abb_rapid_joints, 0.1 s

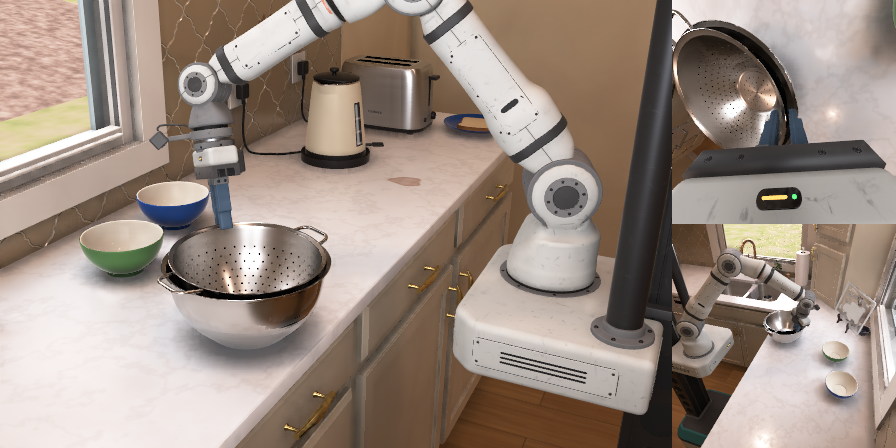R joints -18 33 90 18 67 -40, 555 230 147, -25 21 -95, 72 -61 -33, 14. Torso joints 563. Camera -133 1269 654, 39 -84 -38, -90 -43 1
MoveAbsJ [-18.4,33.5,90.3,17.5,67.5,-39.9], vmax, fine, tool0;
g_MoveTo 13.7;
Set_torso [563.0];

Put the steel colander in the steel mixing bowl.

MoveAbsJ [-17.2,34.4,88.4,17.1,68.8,-40.6], vmax, fine, tool0;
